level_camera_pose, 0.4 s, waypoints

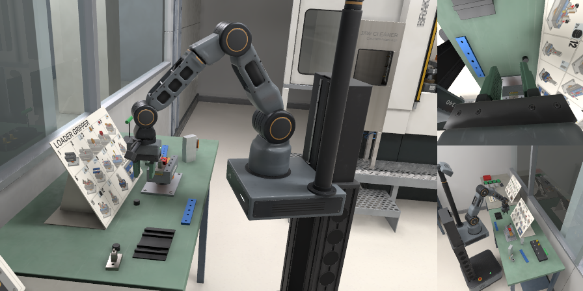R -199 504 1091, 0 100 0, -100 0 3, 35. Base. Camera 1516, 2 34 94, 100 -6 0
R450626523500600500400500503035 B500500500

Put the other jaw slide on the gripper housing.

R445632483500600500400500499035
